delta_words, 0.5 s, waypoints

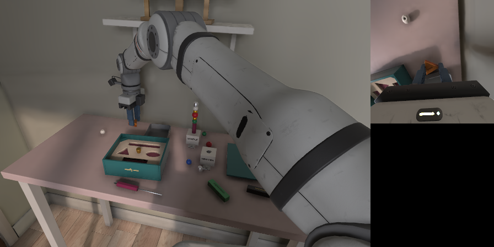R -187 407 718, 0 100 1, 34 -1 94, 32. Base. Camera 468, 2 50 87, 100 -4 0

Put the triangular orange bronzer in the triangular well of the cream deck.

R right 4 up 49 near 157 ccw 13 close 3 B500500500
